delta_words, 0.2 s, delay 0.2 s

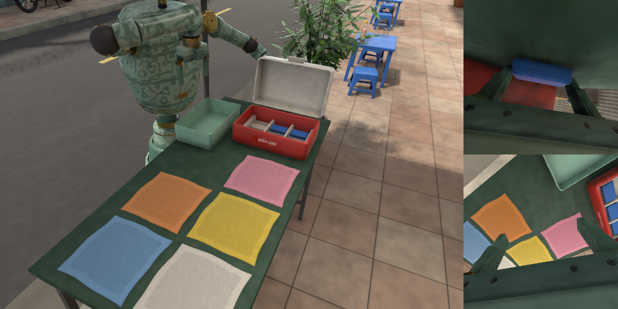R -135 462 1135, 0 100 0, 69 0 72, 110. L 340 829 1507, 10 64 -76, 99 -1 13, 85. Base. Camera 854, 1 59 81, 100 -2 0

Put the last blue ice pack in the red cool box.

R right 0 L left 2 up 13 away 16 tipaway 0 close 6 B500500500
